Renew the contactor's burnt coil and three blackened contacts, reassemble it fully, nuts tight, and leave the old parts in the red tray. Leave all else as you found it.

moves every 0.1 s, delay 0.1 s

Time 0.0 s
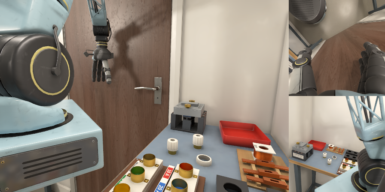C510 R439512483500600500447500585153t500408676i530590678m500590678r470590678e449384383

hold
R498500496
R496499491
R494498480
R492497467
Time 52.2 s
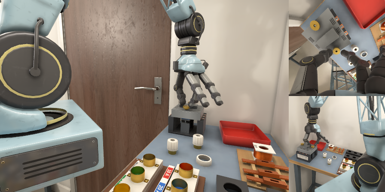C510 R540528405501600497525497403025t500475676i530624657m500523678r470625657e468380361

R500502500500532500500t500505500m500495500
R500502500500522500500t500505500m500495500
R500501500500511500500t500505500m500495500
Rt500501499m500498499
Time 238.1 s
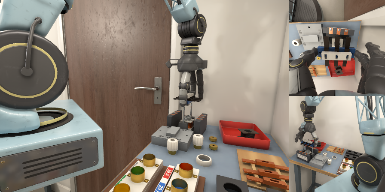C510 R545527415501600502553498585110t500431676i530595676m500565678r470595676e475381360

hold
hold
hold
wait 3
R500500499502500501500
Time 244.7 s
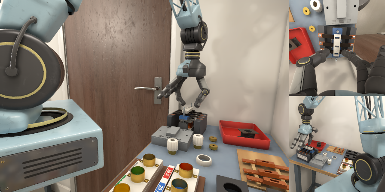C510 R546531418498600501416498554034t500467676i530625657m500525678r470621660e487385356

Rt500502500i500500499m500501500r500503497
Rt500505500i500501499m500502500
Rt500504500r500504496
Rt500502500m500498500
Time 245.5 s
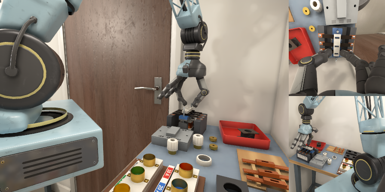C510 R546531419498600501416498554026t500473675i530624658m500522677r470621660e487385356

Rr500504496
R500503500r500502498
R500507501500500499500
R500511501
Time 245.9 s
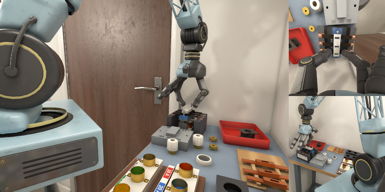C510 R546533419498600501416498554029t500472675i530624657m500525678r470624657e488385357

R500512501
R500510500
R500506500501500500500
hold
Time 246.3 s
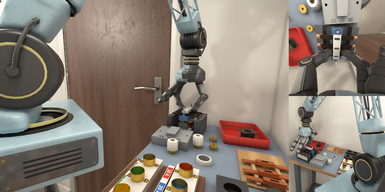C510 R546537419499600501416498554029t500472675i530624657m500525678r470625657e490386358

hold
hold
R500500500t500502500m500497500
Rt500504500m500495500
Rm500495500
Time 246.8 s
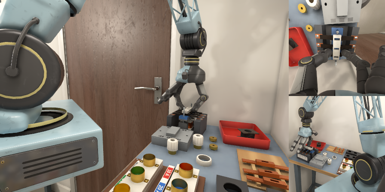C510 R546537419499600502416498554024t500474675i530624657m500522678r470625657e490386358

Rt500504500m500495500
Rt500504500m500495500
Rt500499500m500495500
Rt500506498i500499501m500490496r500499501
Rt500520492i500494505m500470485r500494505
Rt500532484i500493506m500455471r500493506
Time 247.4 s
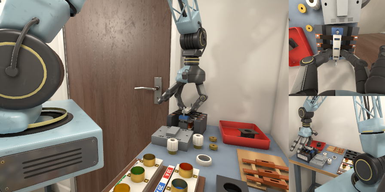C510 R546537419499600502416498554017t500477675i530623658m500517678r470623658e490386358

Rt500535482i500492506m500451467r500492506
R500500500t500535482i500492506m500451467r500492506
Rt500530486i500492506m500456473r500492506
Rt500524489i500492505m500462479r500492505
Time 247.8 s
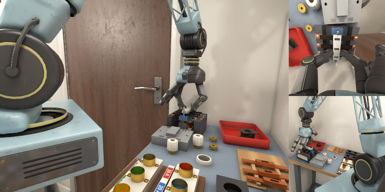C510 R546537419499600502416498554015t500479675i530614665m500517677r470615665e490387358

Rt500519493i500492505m500469485r500492505
Rt500515495i500492505m500475489r500492505
R500499500499500499500i500492505r500492505
R499499501498500497500t500516494i500492505r500492505
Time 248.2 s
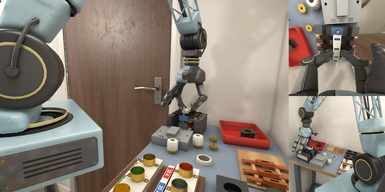C510 R546537419499600501416499554016t500478675i530604672m500517678r470604672e490386358

R498499501497500495500i500492504r500493504
R497499501496500494500
R498499501496500494500
R498499501496500494500i500498501r500499500
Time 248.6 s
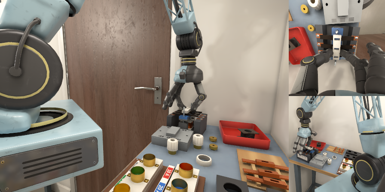C510 R546537419506600497416506554016t500478675i530596676m500517678r470598676e486386361

R498499501496500494500
R499498501496500493500r500499500
R499498501496500493500t500520492m500471486r500498500
R498499500496500493500t500524489m500466482
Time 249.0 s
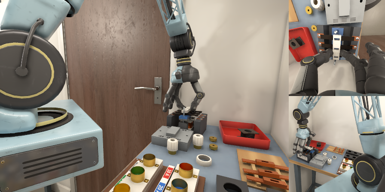C510 R545536420516598491418518554016t500477675i530595676m500516677r470596676e482385365

R499499501496500495500t500528487m500461478
R500496500t500524489i500499500m500466482r500499501
R501495499501500502500t500523490i500498500
R502495498505500507500t500517493i500497501m500474488r500497502
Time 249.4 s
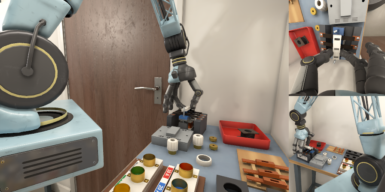C510 R545535420519598488418522553015t500478675i530594677m500516677r470594676e480384366

R503495498507500511500t500518493i500499500m500473488r500498501
R504495497508500512500i500501500r500499500
R503496498507500511500t500521491m500468484r500501499
R502497499506500508500t500525489m500463479r500502499
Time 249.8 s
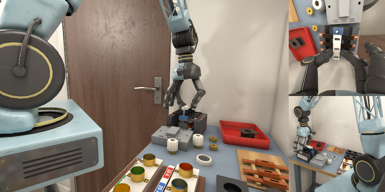C510 R546533419505600497416506554016t500478675i530593677m500517678r470592677e485385359

R501498500504500505500m500463480r500501500
Rt500521491i500499500m500468484
R500500500500500501500t500515494m500475489r500498501
Rr500499500
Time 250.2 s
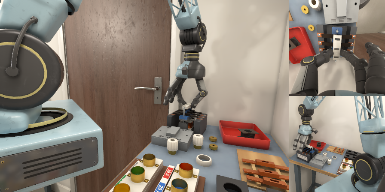C510 R546533419499600502416498554016t500478675i530593677m500517678r470593677e487385357

Ri500501500
Rr500501499
hold
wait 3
R500494500
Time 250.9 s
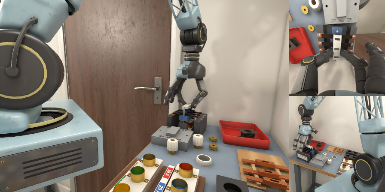C510 R546533419499600502416498554016t500478675i530594677m500517678r470593676e487385357

R500488499500501500500
R497483496500510500500
R494482492500520500500
R491488490500529500500t500517493i500501499m500472486r500501500
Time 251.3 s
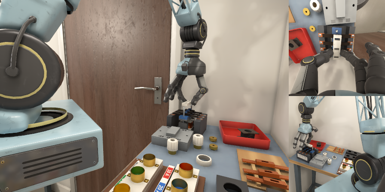C510 R545526418499600502425498566016t500478675i530594677m500517678r470593676e482382355

R490496488500535500500t500521491m500467483
R490500487500538501500t500524489m500462479
R490500486500538500500t500528487m500458475
R489500486499538500500t500531484m500454470
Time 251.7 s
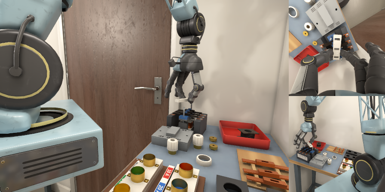C510 R541525413500600502464498593015t500479675i530595676m500517678r470595676e475380353

R489500487499538500500t500534482m500450466
R489500487500538501500
R489500487500538500500
R490500487500538500500t500533483
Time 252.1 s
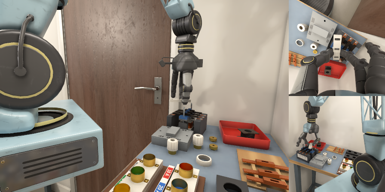C510 R537526407501600502520498598015t500479674i530595676m500517678r470594676e469378352

R489500487500538500500
R489501487500538500500
R489502487500538500500
R490505487500538500500
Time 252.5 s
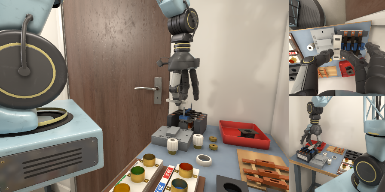C510 R532526401502600501574498567015t500479674i530595676m500517678r470594676e463376350

R490507487500538500500
R489510487500538500500
R489512487500538500500
R490514487500538500500
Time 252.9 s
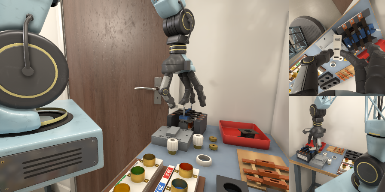C510 R528529396502600500597498523015t500479674i530595676m500517678r470594676e461376349

R490515487500538500500
R489516487500538501500
R489515487500538500500
R489515487500538500500
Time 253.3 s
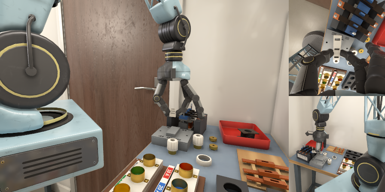C510 R523536390501600499594499467015t500479674i530595676m500517678r470594676e462376351

R490515488500537500500
R491514488500534500500
R492512490500529500500
R494508493500520500500
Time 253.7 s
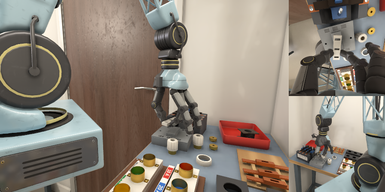C510 R519543385501600499561499420015t500479674i530595676m500517678r470594676e463377353

R497505496500512500500
R498502498500506500500
Rt500531484i500499501m500452468r500499500
Rt500526488i500496502m500458475r500496502
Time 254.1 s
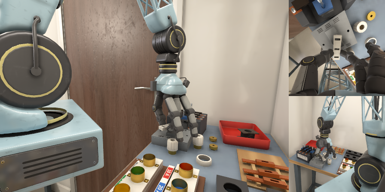C510 R517544383500600499551499414015t500479674i530595676m500517678r470594676e463377354

Rt500521491i500492503m500465481r500492503
Rt500515494m500472487r500494502
Rt500514495i500499501m500474488r500499500
Ri500503499r500504499
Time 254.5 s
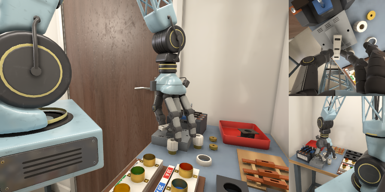C510 R518544383500600499551499414016t500478675i530588679m500517678r470588679e463377354

Ri500505498r500505498
hold
hold
R500501501498501499500i500502499r500502499
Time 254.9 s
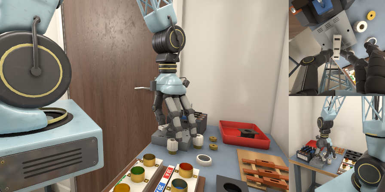C510 R518544383500600499551499414016t500478675i530593677m500517678r470592677e463377354

R499503501
R499506501498500499500
R500508499
R500508500
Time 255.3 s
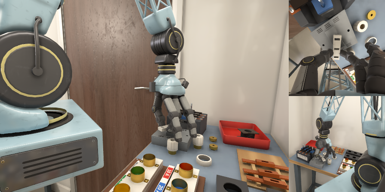C510 R517546384502600496550496414016t500478675i530594676m500517678r470594676e464378357

R500506500
R500503500
hold
Rt500519492m500469484r500501500
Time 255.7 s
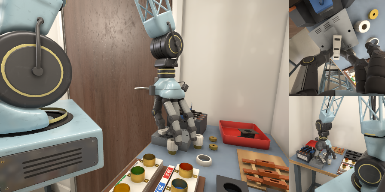C510 R517548384502600496550495414016t500478675i530594676m500517678r470594676e465378358

Rt500523490m500465481
Rt500528487m500458475
Rt500531484m500454470
Rt500534482m500450465
Rt500531484m500452468r500499500
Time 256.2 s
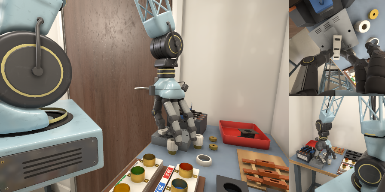C510 R517548384502600496550495414015t500479675i530594676m500517677r470595676e465378358

Rt500526488i500496502m500458475r500496502
Rt500521491i500492503m500465481r500493503
Rt500516494i500494503m500472487
Rt500511497i500499501m500480492r500498500
Rt500504499i500503499m500493498r500502499
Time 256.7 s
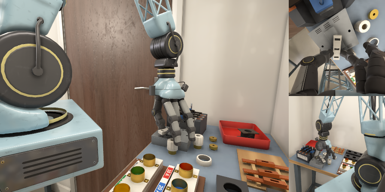C510 R517548384502600496550495414016t500478675i530588679m500517678r470589679e465378358

Rt500500499i500504498m500499500r500504498
Rt500500499m500500499
Rt500500499m500500499
Rt500500499m500500499r500501500
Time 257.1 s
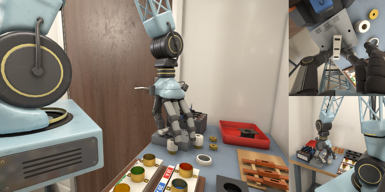C510 R517548384502600496550495414019t500477675i530592677m500519678r470592677e465378358

Rt500498500m500502500
Rt500497500m500503500
Rt500496500m500503500
Rt500498500i500507497m500503500r500507497
Rt500499501i500517491m500503500r500517491
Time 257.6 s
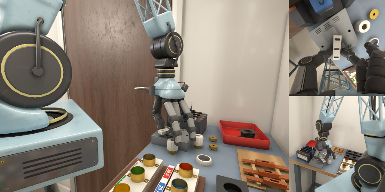C510 R517548384502600496550495414026t500473675i530594677m500522678r470594677e465378358

Ri500520489r500521488
Ri500516490r500520487
Ri500514490r500515489
Ri500512491r500511492
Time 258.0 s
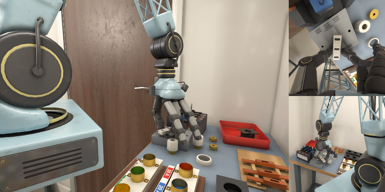C510 R517548384502600496550495414029t500473676i530615665m500524678r470617663e465378358

R500499500r500507494
R500494500i500506496
R501487500
R504478504500499500500r500501499
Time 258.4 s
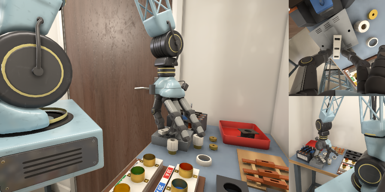C510 R518544384502600496550496414029t500473676i530624657m500525678r470624657e463377356

R509471511500496500500t500499500m500502500
R519470523500492500500i500501499
R527474533500488500500m500501500
R530479536500487501500
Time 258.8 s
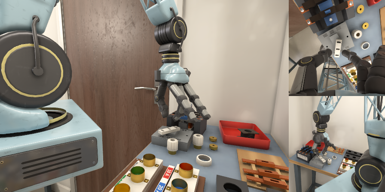C510 R527532395502600496562496421031t500472676i530623658m500526678r470624657e460376353

R527482532501489501500
R521486525501491500500
R517491520501493500500
R512495514501495500500
